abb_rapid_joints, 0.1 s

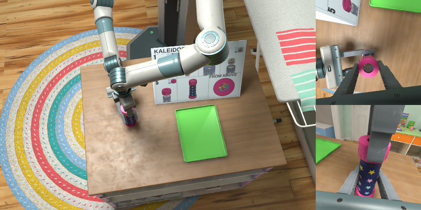R joints 38 -14 -61 54 -141 21 -14, 647 364 75, 44 79 -42, 88 -48 0, 46. L joints 88 48 -106 90 -91 72 -162, 639 352 167, 0 0 -100, 40 91 0, 54. Torso joints 814. Base. Camera 929 808 1395, -29 -28 -92, -67 74 -1
T_ROB_R: MoveAbsJ [37.9,-13.8,-60.7,54.2,-140.7,21.4,-14.1], vmax, fine, tool0;
T_ROB_R: g_MoveTo 46.3;
T_ROB_L: MoveAbsJ [88.0,48.4,-106.5,89.7,-91.3,72.1,-162.2], vmax, fine, tool0;
T_ROB_L: g_MoveTo 54.5;
Set_torso [814.0];
Set_base [0.0,0.0,0.0];

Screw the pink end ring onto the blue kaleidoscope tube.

T_ROB_R: MoveAbsJ [38.0,-13.9,-60.7,54.0,-140.8,21.4,-14.1], vmax, fine, tool0;
T_ROB_R: g_MoveTo 36.4;
T_ROB_L: MoveAbsJ [87.9,48.6,-106.5,89.9,-91.7,71.9,-164.6], vmax, fine, tool0;
T_ROB_L: g_MoveTo 44.6;
